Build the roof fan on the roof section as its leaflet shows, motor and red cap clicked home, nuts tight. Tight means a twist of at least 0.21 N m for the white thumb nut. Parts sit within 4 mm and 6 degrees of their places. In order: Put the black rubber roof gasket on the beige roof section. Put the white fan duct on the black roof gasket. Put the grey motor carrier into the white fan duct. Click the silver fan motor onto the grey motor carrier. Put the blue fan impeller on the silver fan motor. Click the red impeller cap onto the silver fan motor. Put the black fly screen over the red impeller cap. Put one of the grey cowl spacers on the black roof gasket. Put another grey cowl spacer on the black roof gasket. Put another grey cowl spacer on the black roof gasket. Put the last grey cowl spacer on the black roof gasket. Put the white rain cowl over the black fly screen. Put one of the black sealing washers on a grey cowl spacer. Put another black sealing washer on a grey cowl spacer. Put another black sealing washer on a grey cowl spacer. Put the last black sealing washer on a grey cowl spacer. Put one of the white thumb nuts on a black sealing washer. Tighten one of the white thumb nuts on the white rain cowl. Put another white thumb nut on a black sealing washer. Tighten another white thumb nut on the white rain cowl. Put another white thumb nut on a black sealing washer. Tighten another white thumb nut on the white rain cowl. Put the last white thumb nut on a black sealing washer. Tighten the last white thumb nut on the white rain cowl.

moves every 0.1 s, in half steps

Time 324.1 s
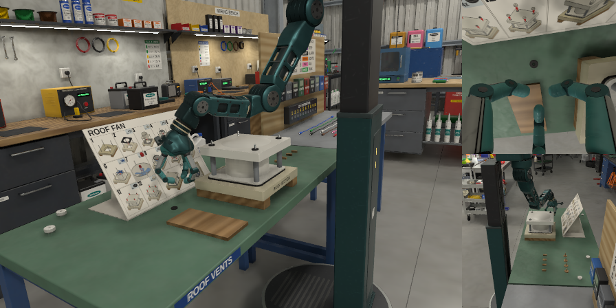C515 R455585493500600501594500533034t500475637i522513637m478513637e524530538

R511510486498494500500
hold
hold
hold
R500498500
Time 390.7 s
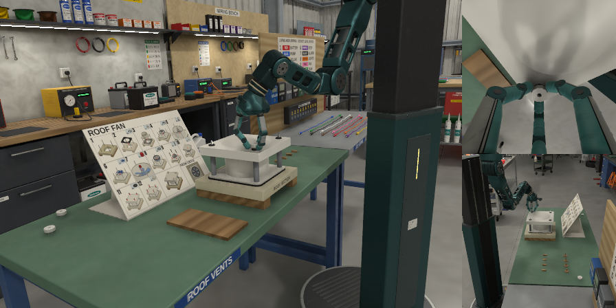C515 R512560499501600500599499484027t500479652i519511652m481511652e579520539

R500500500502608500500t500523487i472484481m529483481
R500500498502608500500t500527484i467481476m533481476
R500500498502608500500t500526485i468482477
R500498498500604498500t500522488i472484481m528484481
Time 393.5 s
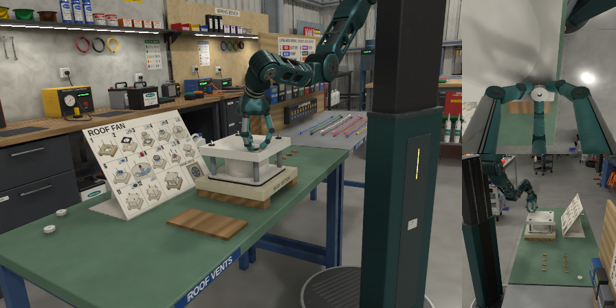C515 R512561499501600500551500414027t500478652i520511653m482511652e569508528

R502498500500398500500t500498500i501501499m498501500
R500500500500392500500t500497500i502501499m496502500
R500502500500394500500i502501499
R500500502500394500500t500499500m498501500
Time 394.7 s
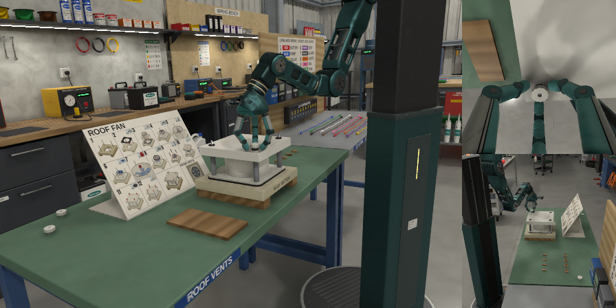C515 R512560499500600501592500540036t500474653i523513652m477513652e580522543

R502500502500540500500t500505500m508495500
R502500500500584500500t500505500i496498500m505497500
R500500498500602500500t500505500i496497500m501500499
R498500498500606500500t500501500i496497500m500500499
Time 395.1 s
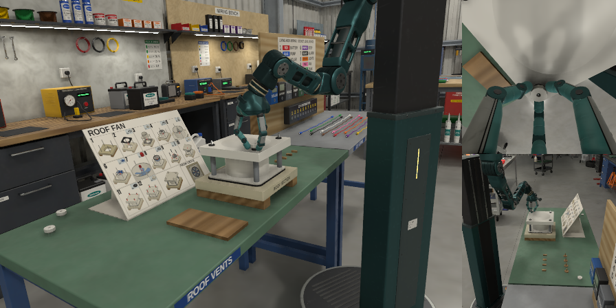C515 R513561499501600500598499480027t500479653i519511653m481511653e579520539

R498500500500608500500t500506497i494497497m508495496
R500500500500608500500t500515492i481489489m521488489
R500500498502608500500t500524487i471483479m531482480
R498498498502600498500t500519490i476486484m525485484
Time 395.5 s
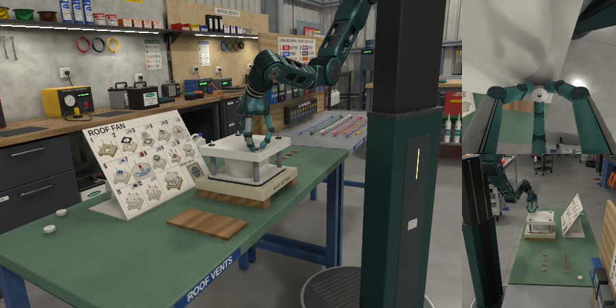C515 R513561499500600500552500415023t500481652i517510652m483510652e572511530

R498498500500564500500t500506498i492495497m508495497
R500498500500520500500t500499501i501501501m498501501
R500498500500462500500t500498501i502501501m497502501
R500500500500416500500t500497500i502501500m497502500
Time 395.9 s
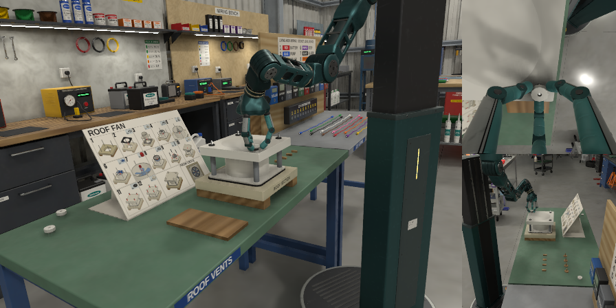C515 R512561499500600500554500416028t500478653i520511653m481511653e569509528

R500500500500396500500t500497499i502501499m497502499
R500500500500392500500t500495499i504502499m496502499
R500500500500394500500t500496500m497502500
R500502500498394500500
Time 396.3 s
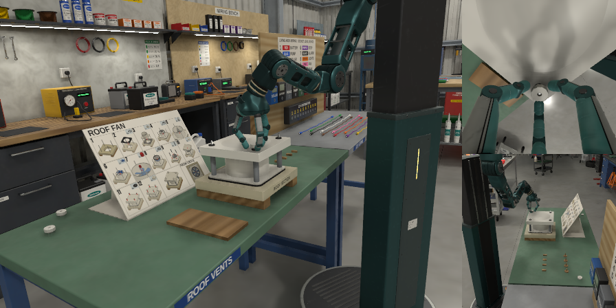C515 R512561499501600501598499482037t500473652i523513652m477513652e577518536

R500502502498394500500
R502500502500400502500t500502500i498499500m502499500
R500498502500434502500t500505500i493496500m507496500
R500500502498480500500i491495500m504498500
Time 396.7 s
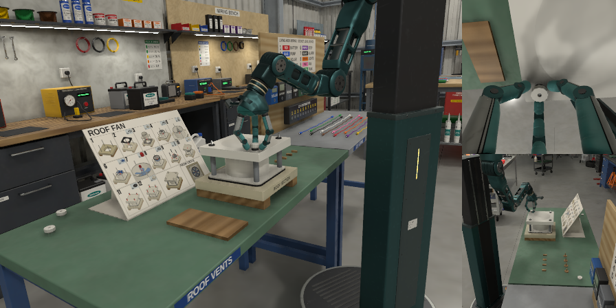C515 R512560499500600501592500540031t500476652i520512652m480512652e580522543

R500502500498538500500t500505500i496498500m504498500
R502502500500584498500t500505500i501500500m499500500
R500500498500604500500t500503500i499499500m501499500
R500500500502608500500t500510495i485491492m514492493
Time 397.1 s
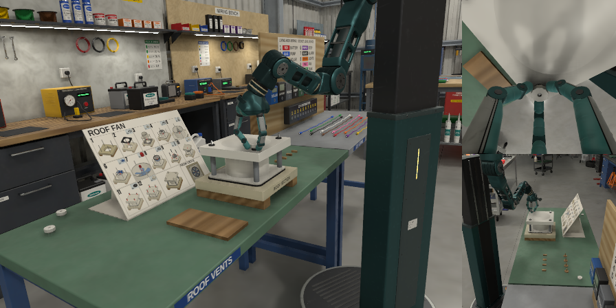C515 R512561499501600500598499480027t500479653i520511653m480511653e579520539

R500502500502608500500t500519489i472484482m527485483
R500500498502608500500t500526484i465480474m533481476
R500498498500610500500
R500496498502602500500t500519490i473485483m525486484
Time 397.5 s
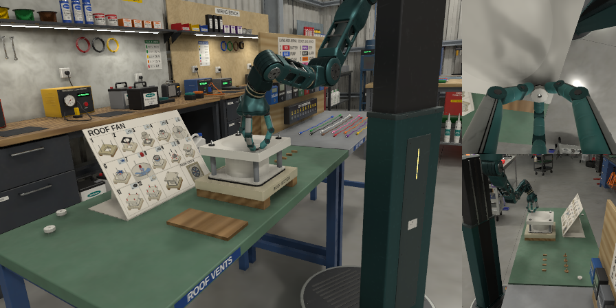C515 R513561499500600499553499415022t500481651i517510652m483510651e572511530

R498496500502566500500t500507497i491495496m509495496
R498496500502522500500t500499500i501500500m499500500
R500496498500466500500t500498500i501501500m499501500
R500498498500418500500t500498500i501501500m498501500
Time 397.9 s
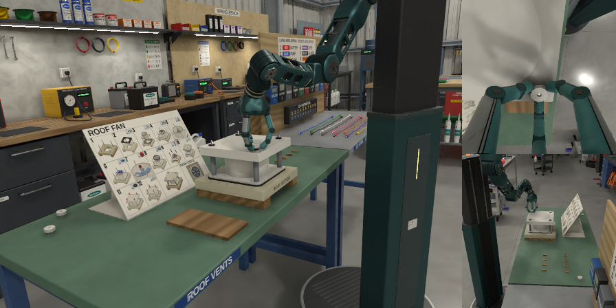C515 R512561499501600500554499416028t500478652i520511652m481511652e569509528

R500500500500396500500t500499500i501501500m498501500
R500500500500394500500t500498499i502501499m497502500
R500500502500394500500i502501499
R500500502500394502500t500498500
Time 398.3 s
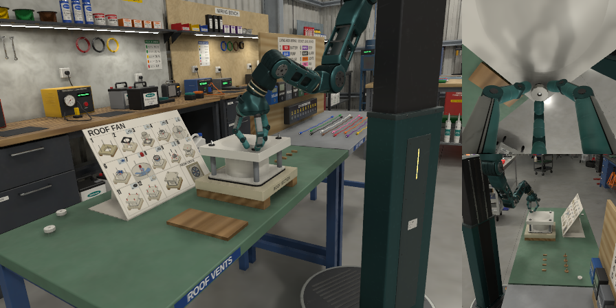C515 R512561499501600500596499472032t500476651i521512652m479512652e577518536

R502500502500394502500
R502500502500400500500t500500501i499499501m501499501
R500500502498434500500t500503501i495497501m503498501
R498500502498480500500i497498501
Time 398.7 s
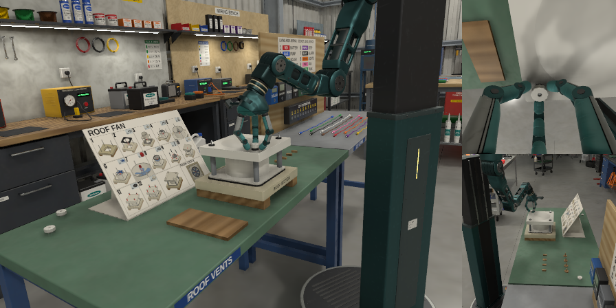C515 R512560499500600500592500538032t500476652i521512652m479512652e580522543

R500502502500538500500t500504500i496497500m504497500
R502502500500584500500t500505500i499500500m502499500
R500500498500604500500t500505498i492496497m508495497
R500500498500606500500t500516492i479488488m521488488
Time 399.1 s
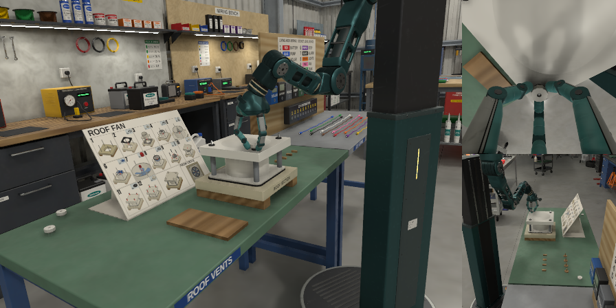C515 R513561499501600499598499479026t500479653i518511653m481511653e579520539

R500500500502606500500t500525486i468482477m531482478
R500500500502608498500t500524486m531482478
R498498498502608498500t500524486i469482477
R498498498502600500500t500518490i475486484m524486484
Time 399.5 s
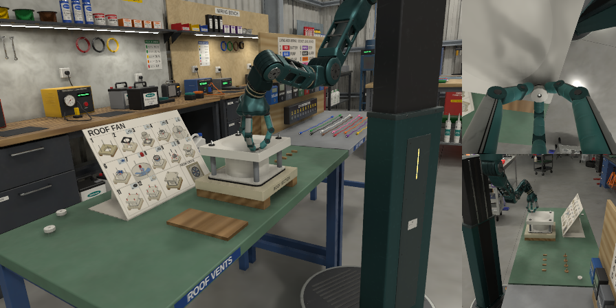C515 R513561499501600499561499421023t500481651i517510652m483510652e571511530

R498498500502568500500t500506497i491495496m509495496
R498496500500522500500t500499500i501500500m499500500
R498498500500464500500t500499500m499501500
R498498500500416498500t500499500i501501500m498501500
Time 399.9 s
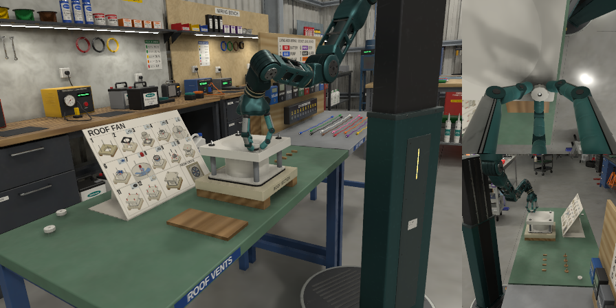C515 R512561499500600500555500416027t500478652i520512653m482511652e569509528

R502500500500396498500t500498500i501500499m498501500
R502500500500394500500t500496500i503502499m496502500
R502500502500394502500t500495500i503502499m496502500
R500500502500394502500i503502500
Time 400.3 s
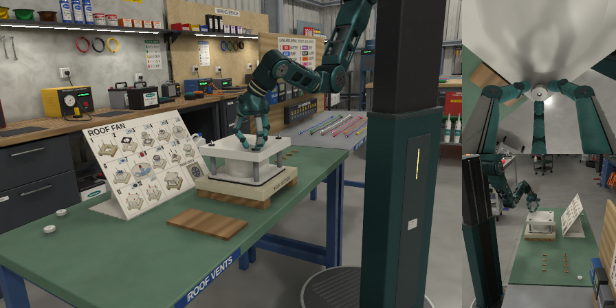C515 R513561499501600501598500482035t500474652i523513652m478513652e577518536

R500502502500394500500
R500500502498400500500t500502501i499499501m502499501
R500500502498434500500t500508501i494496501m504498501
R500500502500480500500t500510500i492495500m504498500
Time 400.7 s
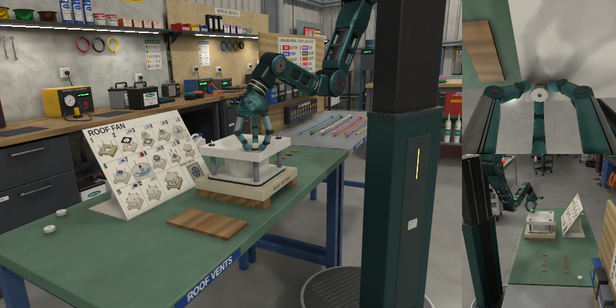C515 R512561499500600500592500540030t500477653i521512653m479512653e580522543

R502502500500538500500t500506500i495497500m505497500
R502502500500584500500t500501499i499499499m502499499
R502500498500604500500t500509495i489494494m513492493
R502500498500608500500t500518491i478488487m522487487
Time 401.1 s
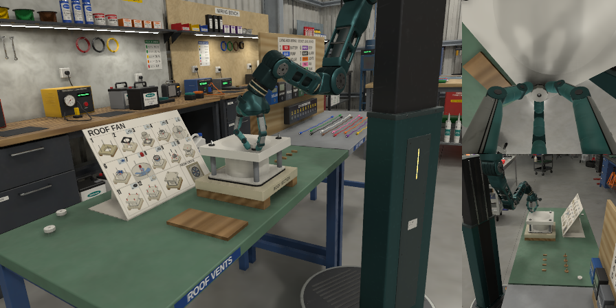C515 R512561499501600500599499490026t500479653i518511652m481511653e579520539

R500500500500608500500t500525486i471483480m529483480
R500500498502608500500t500527485i468482477m532482478
R500498498502608498500t500527484i468481476m532481477
R500498498502602500500t500521489i474485484m525485484
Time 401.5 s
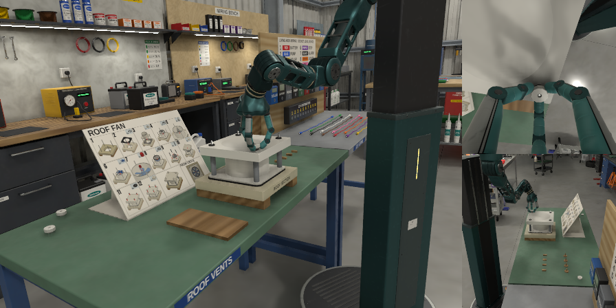C515 R513561499500600499554499416023t500481652i517510652m483510652e572511530

R498498498502568500500t500507497i491495496m509495496
R498498498500522500500t500499500i501500500m499500500
R498498498500464500500t500499500m499501500
R498500498500418500500t500499500i501501500m498501500
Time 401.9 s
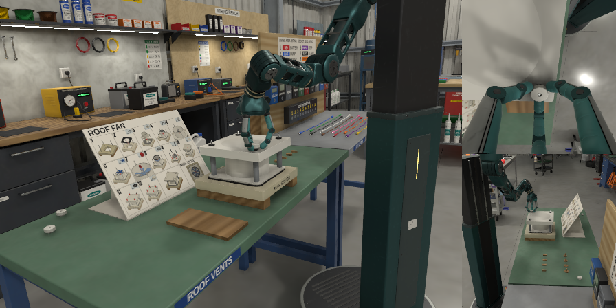C515 R512561499500600500547500412027t500479652i519511652m481511652e569509528

R500500500500398500500t500498500i501501500m498501500
R502500500500394500500t500496499i503502499m496502500
R500500502500394500500t500495499i503502499
R500500502500392500500t500496500i503502500m497502500
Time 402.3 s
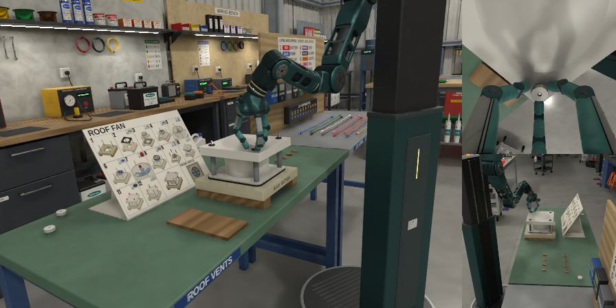C515 R512561499501600500598499482035t500474652i522513652m478513652e577518536

R500500502500394500500
R502500502500402502500
R500500502498438502500
hold
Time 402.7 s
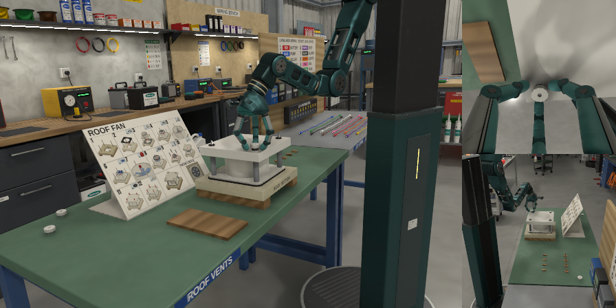C515 R512561499500600500593500537038t500473652i524514652m477513652e580522543

hold
hold
hold
hold
R502500502
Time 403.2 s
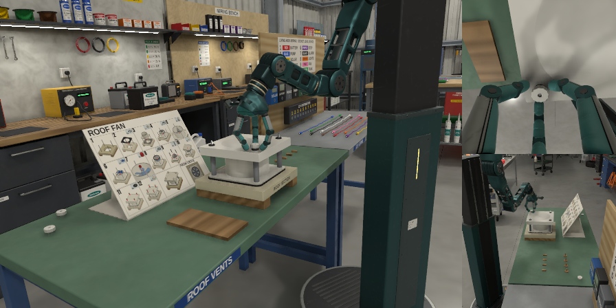C515 R512561499500600500592500538038t500473652i524514652m477513652e580522543

hold
hold
hold
R500500500500496500500t500505500i496498500m504498500
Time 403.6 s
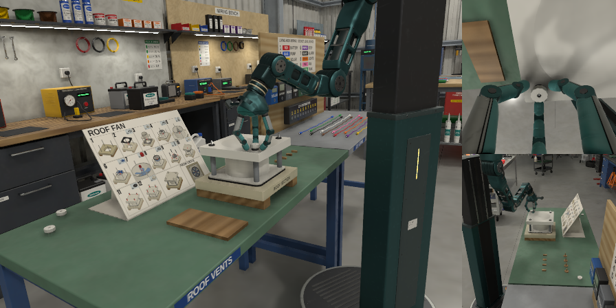C515 R512561499500600500592500538038t500473652i524514652m477513652e580522543

R500500500500500500500t500510500i491495500m508495500
R502500502500540500500t500506498i492495497m508496497
R502500500500582498500t500500501i499500500m500500501
R500500500502602500500t500506498i494497497m507496497
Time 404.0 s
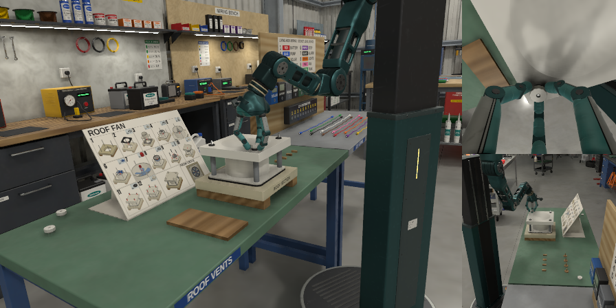C515 R513561500501600500600499500028t500477652i518511652m480511652e580521541

R498500500502608500500t500518493i482490491m519489490
R498500498500608500500t500527486i470483480m531482479
R498498498500606500500t500528483i468482476m534480475
R498498498500606500500t500527484i469482477m533481476
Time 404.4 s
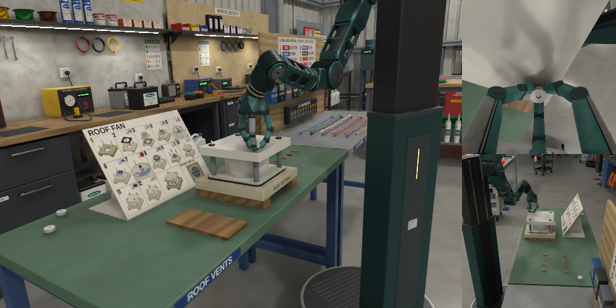C515 R513561500501600499576499435023t500481652i516509651m481511652e574514532

R496498497502600500500t500521489i476486484m526485483
R496498497502568500500t500507497i492495496m510494496
R496498499500522500500t500499500i501500500m500500501
R496498499498464500500t500498500i501500500m499501500
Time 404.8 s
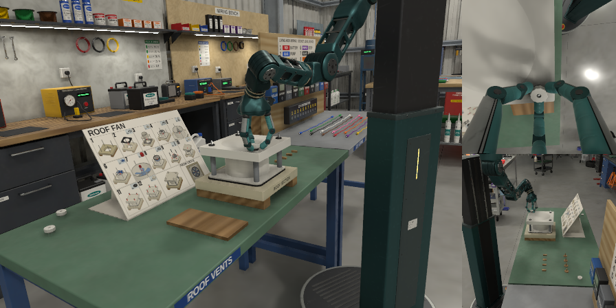C515 R513561499500600500540500408027t500479652i518511652m481511653e568508527

R498500500498418500500t500498500i501500500m498501500
R500500500500398500500t500498500i500500499m498501499
R500500500500392500500t500496500i501501499m497502500
R500500500500392500500t500497500i502501499m498501500
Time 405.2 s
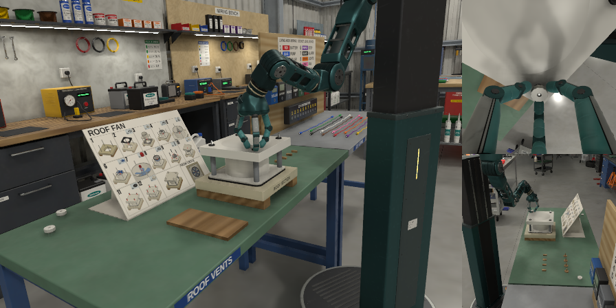C515 R513561499501600500593499462032t500476652i520512651m478513652e576516534

R500502502500394500500
R500502502500394500500t500499500i501501500
R502500502498400502500t500502500i501500501m502499500
R500498500498436502500t500504500i495497501m504498500
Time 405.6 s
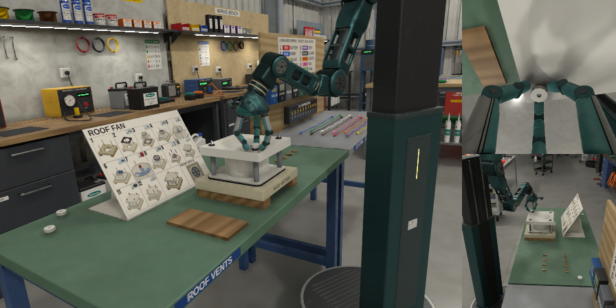C515 R512561499500600500593500535033t500475652i521512651m478512652e580521542

R500500500500474500500i494496501
R500500500500492500500t500504500i497498501m504498500
R500502500500504500500t500504500i502501500m499500500
R500502500500530500500t500501500i498499499m501499499
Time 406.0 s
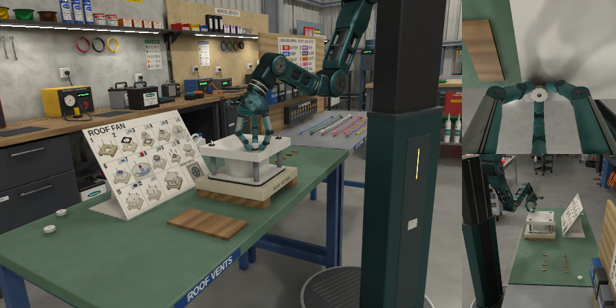C515 R512561499500600501593500537028t500479653i520511653m480512653e580522543

R502502502500558498500t500510496i484491492m514492493
R502500500500572500500t500519489i471484482m527484483
R500500500500574500500t500523487i471483480m530483480
R500498500500572500500t500525485i469482478m531482478
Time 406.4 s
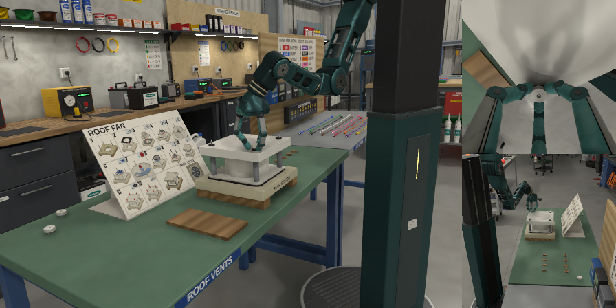C515 R513561499501600500600499493023t500481651i517510651m482510651e579520539

R500498500500574500500t500526485i468482476m532481476
R500498500500574500500
R500498500502574500500t500525485
R500498500502574500500
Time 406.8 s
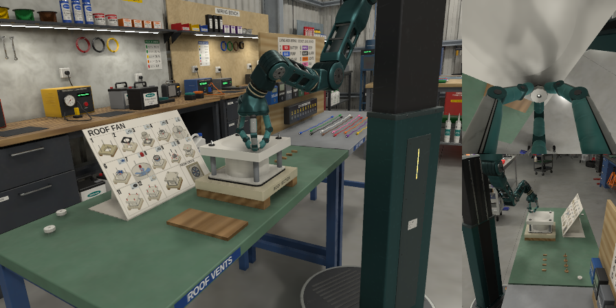C515 R513561499500600500577500437023t500481651i516509651m482510651e575515533

R500498500500574500500
R498498500500576500500
R498498500500572500500
R496498497500544500500
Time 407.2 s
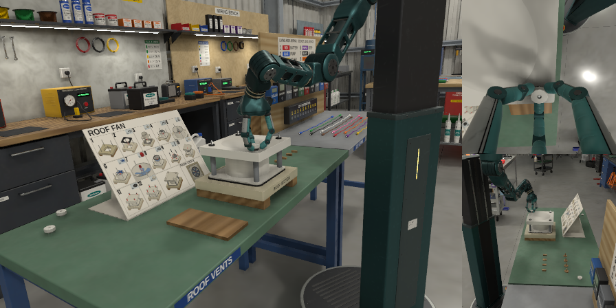C515 R513561500500600500540500409022t500482650i516509651m481511652e569508528

R496498497500516500500t500523487m534480475
hold
hold
R500500500500500500500
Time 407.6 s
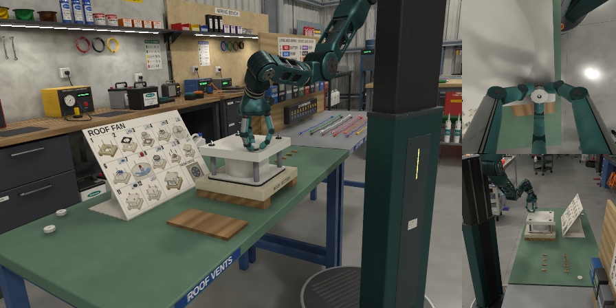C515 R513561500500600500535500406022t500482651i516509651m481511652e568507527

hold
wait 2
Rt500515493i479489488m522487488
Rt500503499i496498499m504498499
Rt500499500i501500500m499500500
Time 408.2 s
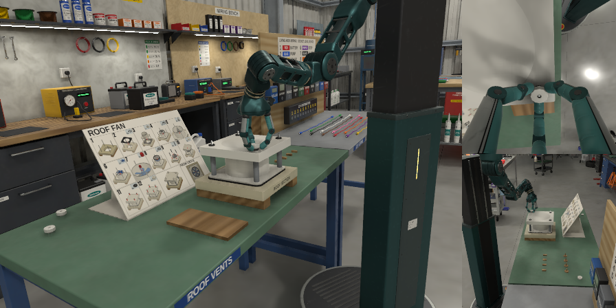C515 R513561500500600500535500406024t500481651i517510652m481511652e568507527

Rt500499500m499501500
Rt500499499i501501499m499501499
Rt500498499i501501499m498501499
Rt500493500i506504500m495503500
Rt500492501i507504500
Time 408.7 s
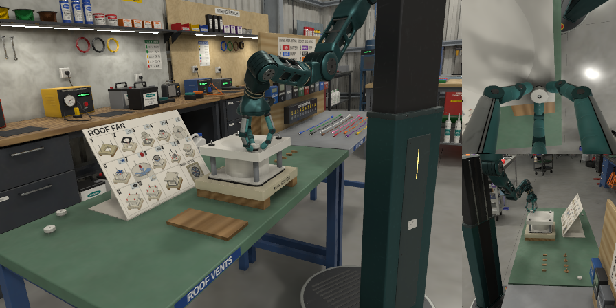C515 R513561500500600500535500406029t500478651i519511651m478512651e568507527

Ri506503501m497502501
Rt500497501
hold
hold
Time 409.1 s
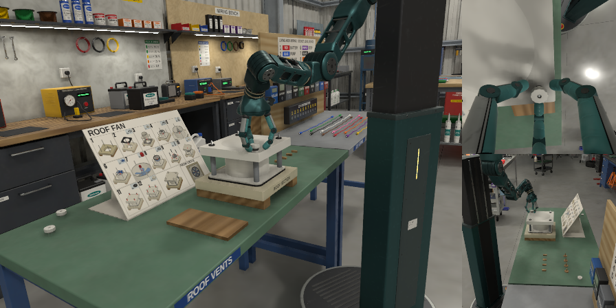C515 R513561500500600500535500406042t500471652i525515652m475515652e568507527

R500492500500494500500
R498482498500486500500
R498472498500478500500
R500466500500470500500
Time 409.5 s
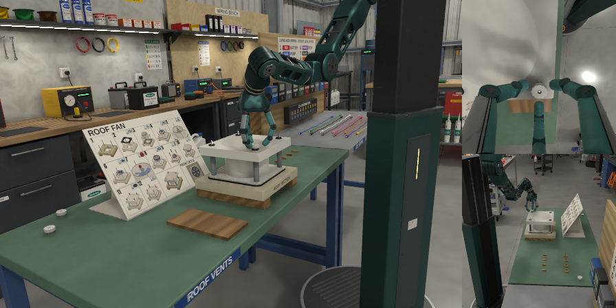C515 R513558499500600500541500409042t500471652i525515652m475515652e569508527

R502468502500466500500
R501472506500468500500t500499500m499500500
R500476510500474500500
R501482518500482500500
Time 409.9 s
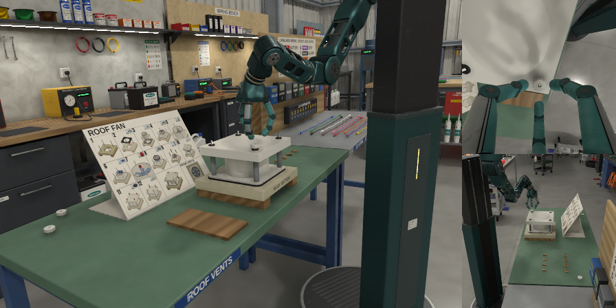C515 R513551500500600500563500423043t500470652i525515652m474515652e571511529

R503490539500494500500
R505494564500502500500
R506498587500506500500
R508502601500508500500
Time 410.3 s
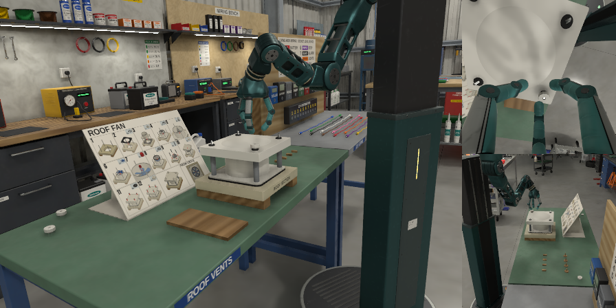C515 R513549513500600500564500423043t500470652i525515652m474515653e574516537

R509504607500510500500
R509504607500510500500
R509506605500512500500
R509506605502514498500
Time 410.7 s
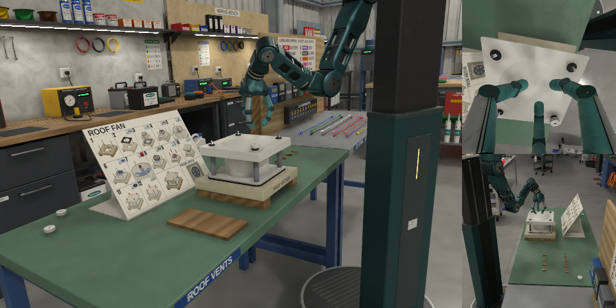C515 R516550537500600499558499418043t500470652i525515652m474515653e578523550

R509506605502514498500
R509506607502516500500
R507504607502516500500
R507504605500516500500
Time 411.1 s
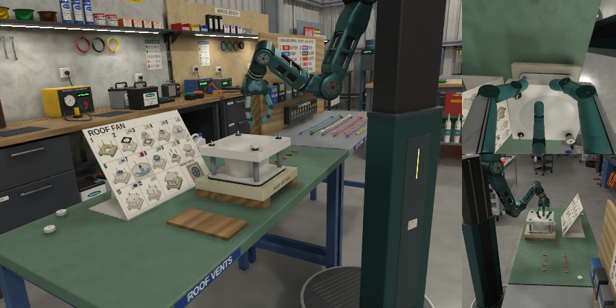C515 R517551561500600500548499412043t500470652i525515652m474515653e582526560

R509504605500516500500
R509506605502518500500
R507506605502518500500
R509506607502516500500
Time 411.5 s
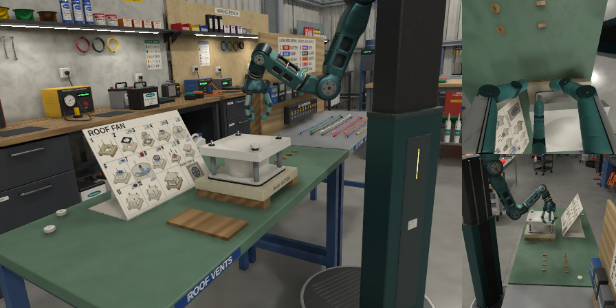C515 R519553584500600499536499407043t500470652i525515652m474515653e583527568

R509504607502516500500
R509504605502516500500
R507504605502514500500
R507504607502514500500
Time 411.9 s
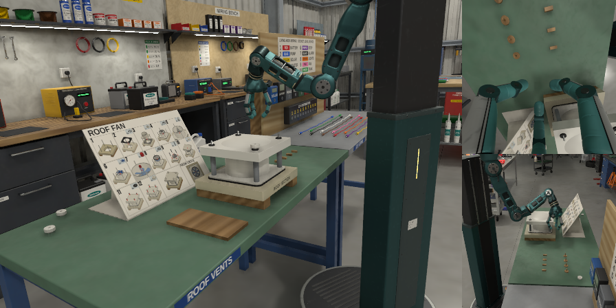C515 R521554608500600499525499403043t500470652i525515652m474515653e582526576

R507504605502512500500
R509504605502512500500
R509504605502510500500
R509504607502508500500
